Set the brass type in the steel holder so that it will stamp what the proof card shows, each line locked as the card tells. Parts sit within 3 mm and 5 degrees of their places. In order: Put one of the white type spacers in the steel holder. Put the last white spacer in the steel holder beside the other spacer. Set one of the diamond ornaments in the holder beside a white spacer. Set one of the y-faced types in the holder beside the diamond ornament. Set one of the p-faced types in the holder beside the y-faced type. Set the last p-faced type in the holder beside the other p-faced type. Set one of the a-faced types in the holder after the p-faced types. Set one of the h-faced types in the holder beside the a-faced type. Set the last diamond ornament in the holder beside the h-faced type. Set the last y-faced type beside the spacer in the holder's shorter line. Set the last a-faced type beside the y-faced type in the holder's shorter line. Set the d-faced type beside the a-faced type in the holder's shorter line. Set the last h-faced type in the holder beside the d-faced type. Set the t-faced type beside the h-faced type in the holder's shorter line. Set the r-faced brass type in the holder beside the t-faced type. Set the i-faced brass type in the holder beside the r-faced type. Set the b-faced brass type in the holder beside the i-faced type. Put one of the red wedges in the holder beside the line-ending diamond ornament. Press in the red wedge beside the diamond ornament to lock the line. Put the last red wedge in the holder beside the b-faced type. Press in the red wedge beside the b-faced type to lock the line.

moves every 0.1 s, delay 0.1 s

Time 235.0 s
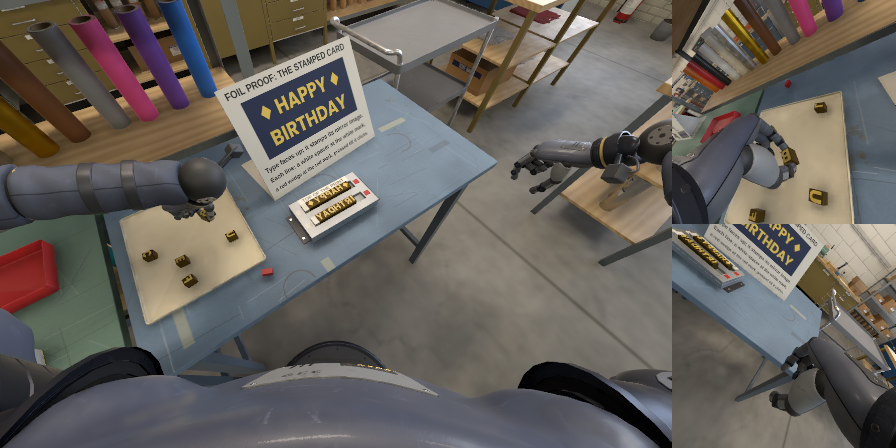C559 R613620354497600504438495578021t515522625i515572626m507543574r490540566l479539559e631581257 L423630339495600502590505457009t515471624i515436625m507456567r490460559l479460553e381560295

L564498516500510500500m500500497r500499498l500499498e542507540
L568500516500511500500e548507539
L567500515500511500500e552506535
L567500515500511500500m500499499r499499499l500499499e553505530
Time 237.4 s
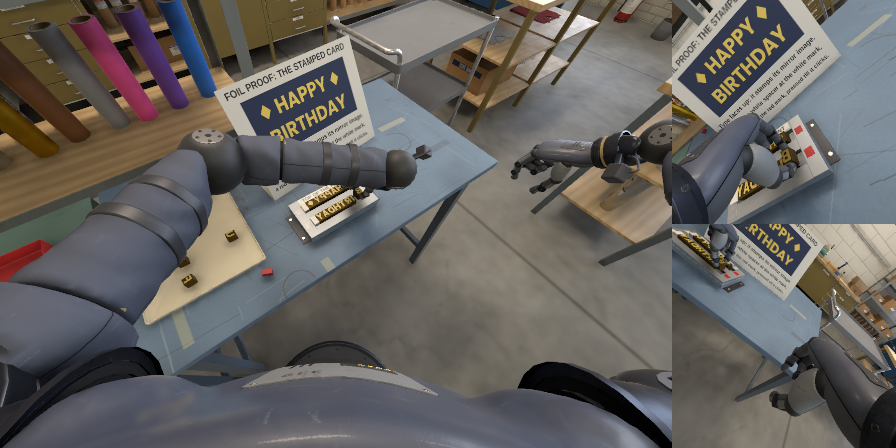C559 R613620354497600504438495578021t515522625i515572626m507543574r490540566l479539559e631581257 L514638361497600505557505418010t515471624i515436625m507455563r490458556l478458551e453572321

L501502499e502507498
L499503498e500505499
L497503498e497505499
L497504498e498505499
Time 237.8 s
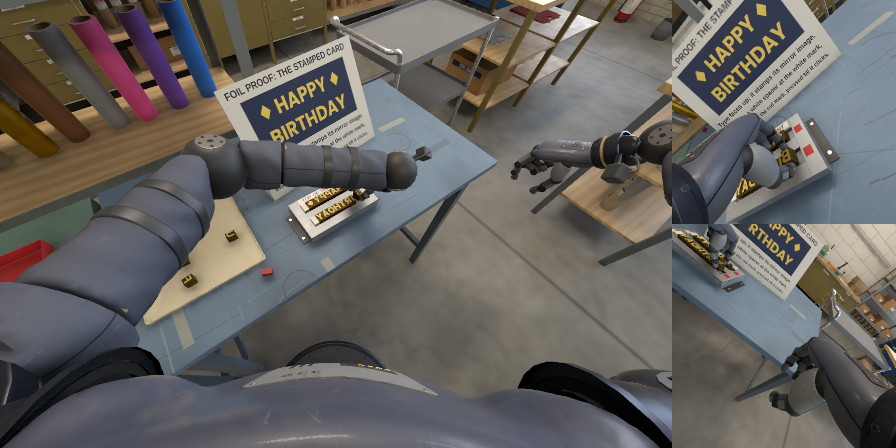C559 R613620354497600504438495578021t515522625i515572626m507543574r490540566l479539559e631581257 L513639360497600505558505418010t515471624i515436625m507455563r490458556l478458551e452575320

L498505498e499504499
L498504498e500501500
L498502498
L499501499
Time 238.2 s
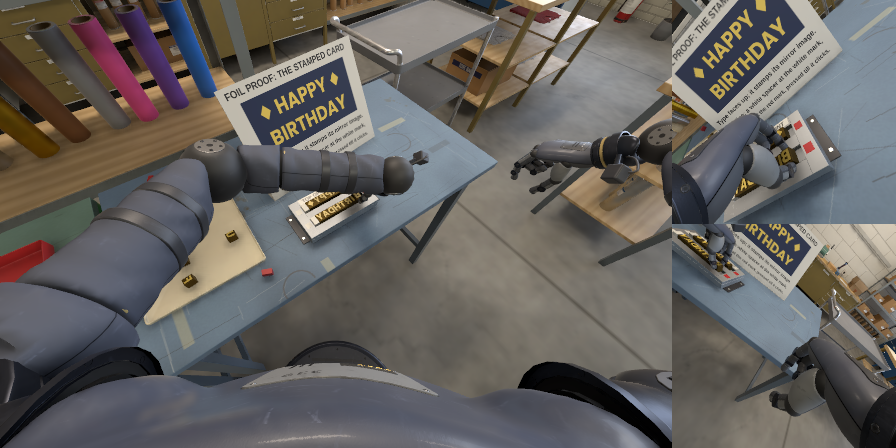C559 R613620354497600504438495578021t515522625i515572626m507543574r490540566l479539559e631581257 L513641360497600505558505418010t515471624i515436625m507455563r490458556l478458551e452576319

L500502499
hold
hold
Lt501491498i501509498
Lt500501500i500501500
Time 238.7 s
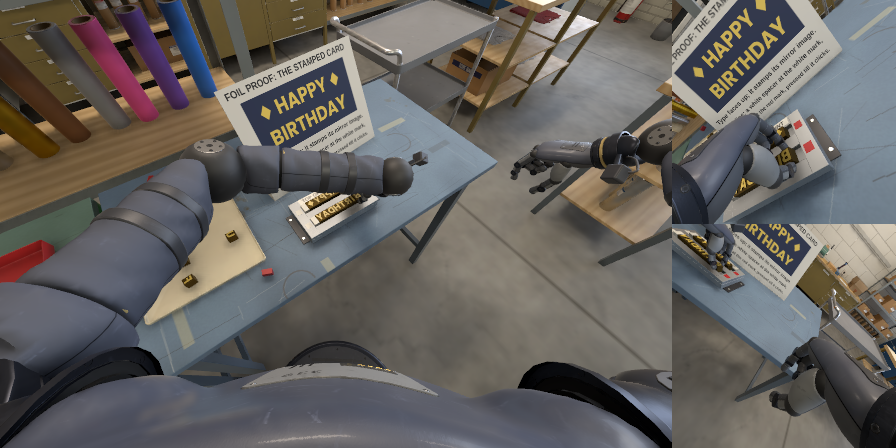C559 R613620354497600504438495578021t515522625i515572626m507543574r490540566l479539559e631581257 L513641360497600505558505418010t515470624i515436625m507455563r490458556l478458551e452576320

Lt500502500i500499500
Lt500503500i500498500
L499501500t500504500i500497499
Lt500507500i500495499m500501503r500501502l500501501
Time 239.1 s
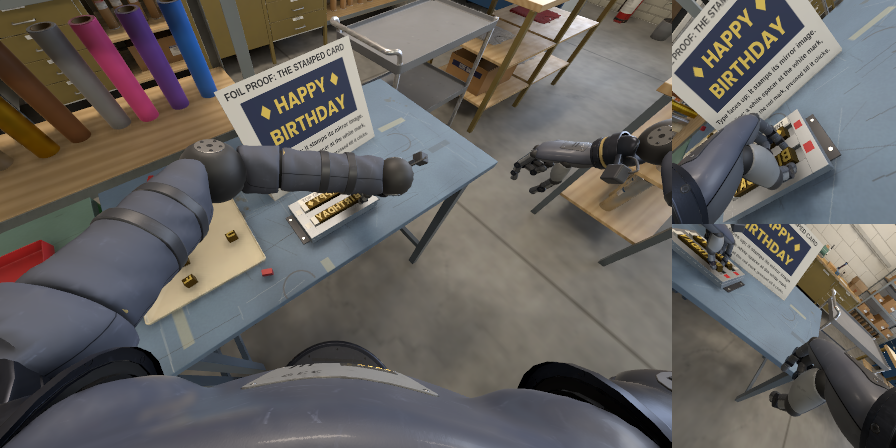C559 R613620354497600504438495578021t515522625i515572626m507543574r490540566l479539559e631581257 L513641359497600505558505418012t515471624i515433626m507455563r490458556l478458551e452576320

Lt499508501i500495500m500501506r500503503l501502505
Lt499508501i500497501m500500506r500501506l500501504
L500495500t499507501m500500506l500501503
L500484499t499507501m499500505r500500503l500501504
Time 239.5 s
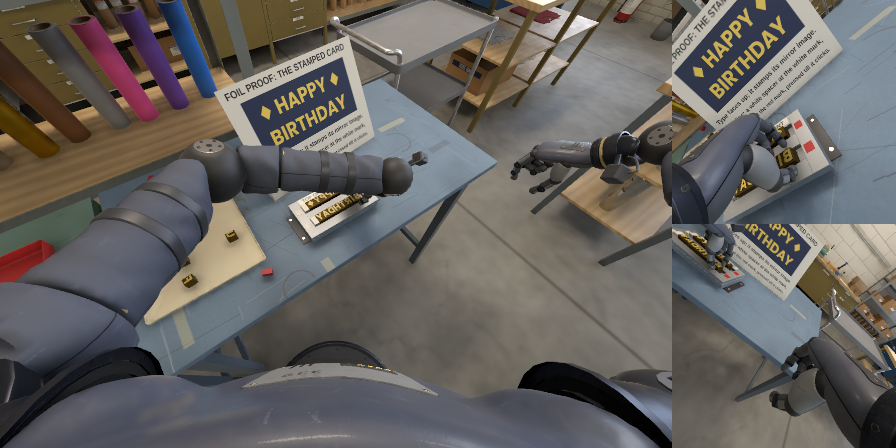C559 R613620354497600504438495578021t515522625i515572626m507543574r490540566l479539559e631581257 L513641360498600505558505418020t515477624i515428626m507456569r490460561l478460555e452576320

L499476500t500501500m499500504r500500502l501501504
L496475499t500498500r500500502
L485480496t501497500m500500502r500500502l501500502
L469488492500502501500r500500502e466492503
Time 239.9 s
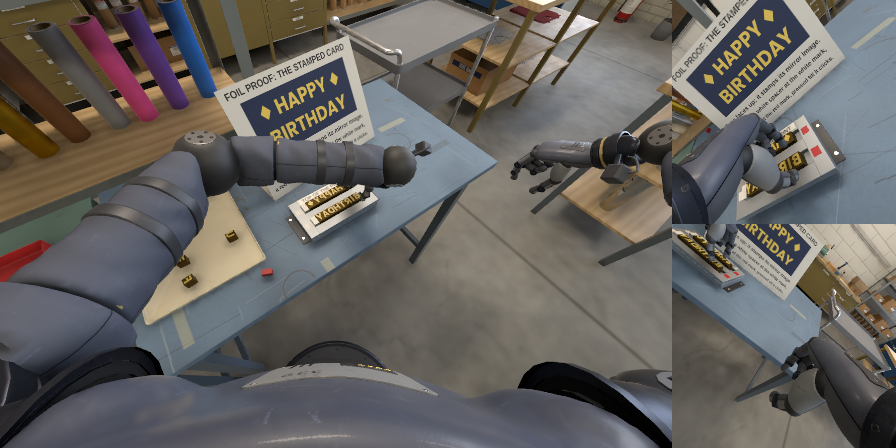C559 R613620354497600504438495578021t515522625i515572626m507543574r490540566l479539559e630581257 L511632359498600505558505418023t515480625i515428626m506457573r490460564l479461559e447571321

L452495490500504500500r500500502e449492501
L439499488499505500500e436491496
L431500488499505500500e431491489
L430499490500505500500
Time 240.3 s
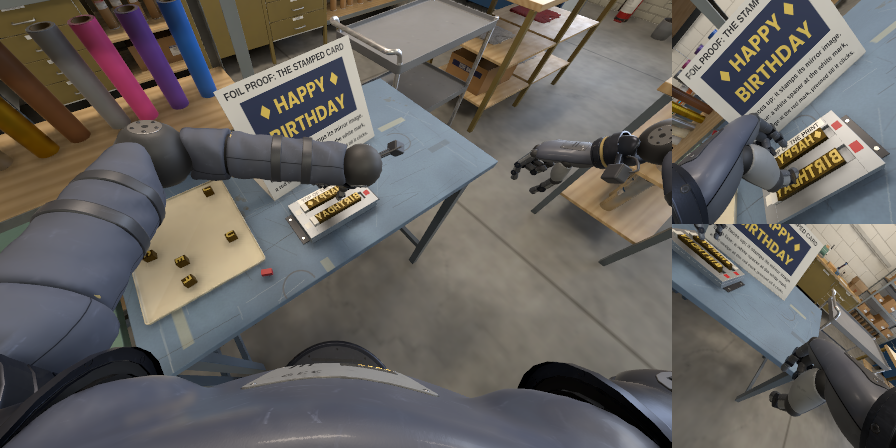C559 R613620354497600504438495578021t515522625i515572626m507543574r490540566l479539559e631581257 L490630354497600505553505415021t515479625i515428626m506457574r490460566l479461560e422567319

L431500492499505500500
L431500494499506501500e432489467
L430500498500506501500e437487461
L430500501500505500500e441486455
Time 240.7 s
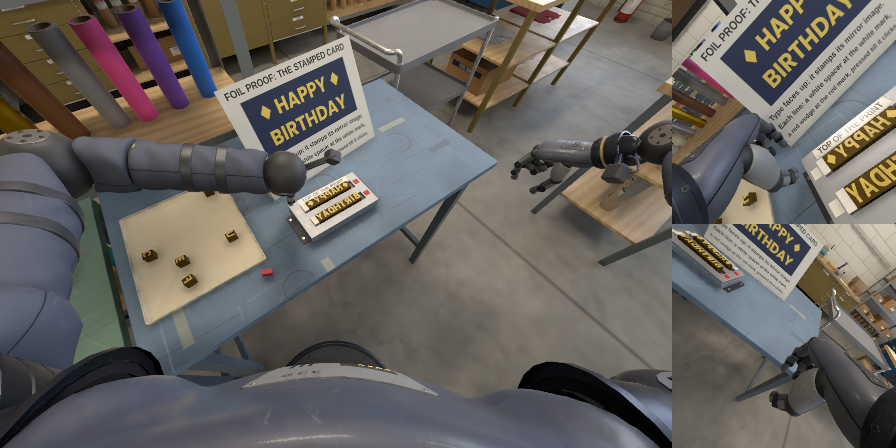C559 R613620354497600504438495578021t515522625i515572626m507543574r490540566l479539559e631581257 L460629351497600505545505411021t515479625i515428626m506457574r490460566l479461560e393563305

L430500504500505500500e448488451
L431500506500505500500e456488450
L431500509500505500500e464489451
L431500513500505500500e472491455
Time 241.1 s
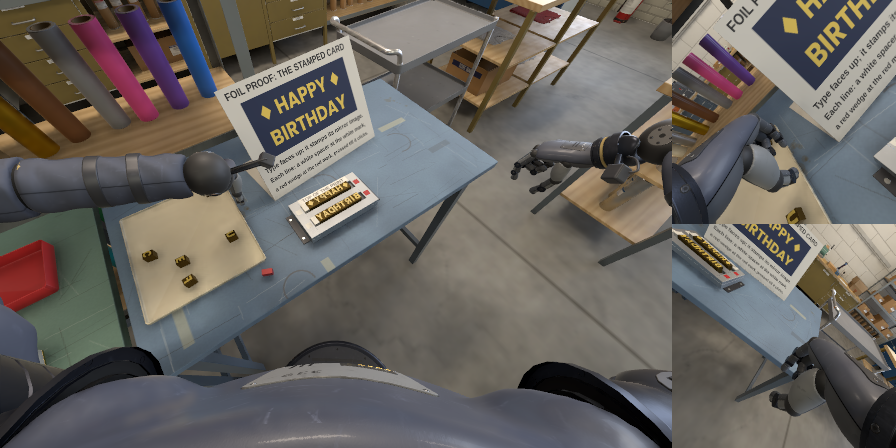C559 R613620354497600504438495578021t515522625i515572626m507543574r490540566l479539559e631581257 L430630353498600505538505408021t515479625i515428626m506457574r490460566l479461560e373558284

L432500516500505500500e479493461
L433500519500506500500
L433500521500506500500
L434499524500505500500
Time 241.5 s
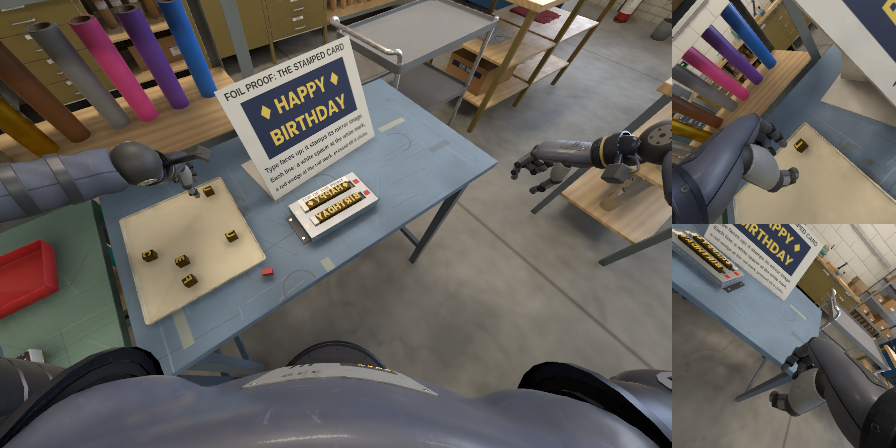C559 R613620354497600504438495578021t515522625i515572626m507543574r490540566l479539559e631581257 L401630360498600504530505405021t515479625i515428626m506457574r490460566l479461560e366556270

L436499526501505500500
L437500529501505500500
L440503530500505501500e507499518
L446507529500505501500
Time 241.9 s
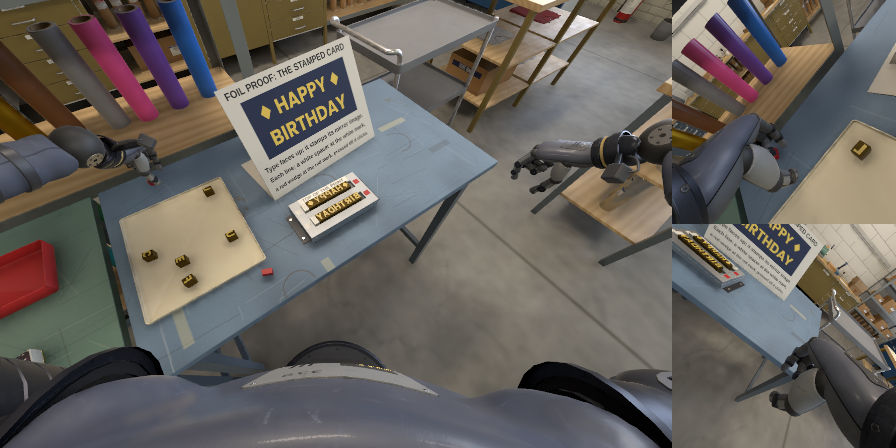C559 R613620354497600504438495578021t515522625i515572626m507543574r490540566l479539559e631581257 L373630372499600505523505403021t515479625i515428626m506457574r490460566l479461560e367555272

L458513524501504501500
L475520515
L490521507
L498517502500501500500
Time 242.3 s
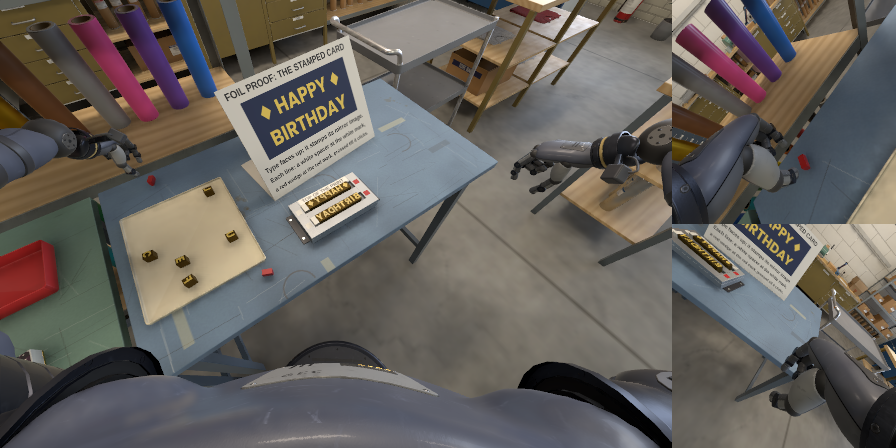C559 R613620354497600504438495578021t515522625i515572626m507543574r490540566l479539559e631581257 L357636380499600505519505402021t515479625i515428626m506457574r490460566l479461560e371560281

L501511500
L501505500
hold
hold
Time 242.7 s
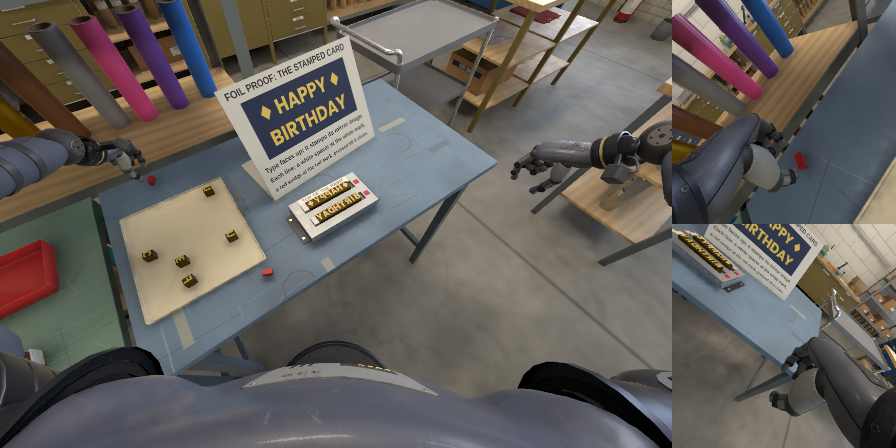C559 R613620354497600504438495578021t515522625i515572626m507543574r490540566l479539559e631581257 L357640380499600505518505402021t515479625i515428626m506457574r490460566l479461560e372562282

hold
hold
L502502500
L504505500499501500500
L504509500
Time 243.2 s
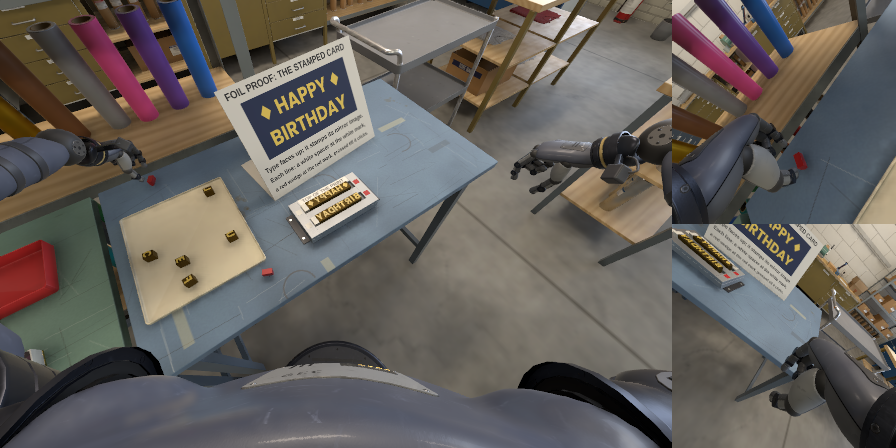C559 R613620354497600504438495578021t515522625i515572626m507543574r490540566l479539559e631581257 L358641380499600505518505402021t515479625i515428626m506457574r490460566l479461560e372562282

L502512500
L501515500
L501516500
L500510500
